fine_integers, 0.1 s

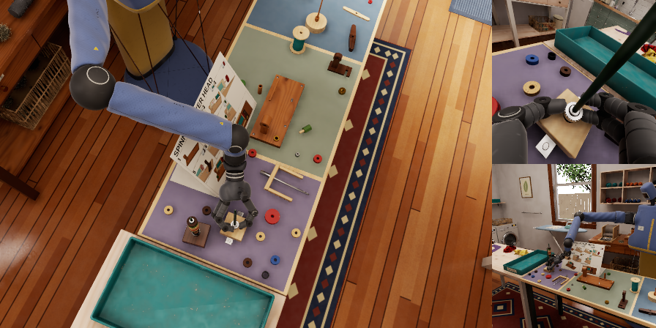R 976 -586 47, 52 -62 -59, -60 -76 26, 21, tips 0 -23 160, 15 19 160, -15 21 161. Base. Camera 1156 -828 1430, -20 30 -93, 78 63 3
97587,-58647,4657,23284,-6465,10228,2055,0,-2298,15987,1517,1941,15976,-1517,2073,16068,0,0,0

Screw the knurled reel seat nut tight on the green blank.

97497,-58833,4586,23245,-6434,10196,659,0,-2280,15733,1517,2155,15927,-1517,2057,15919,1,-1,-2
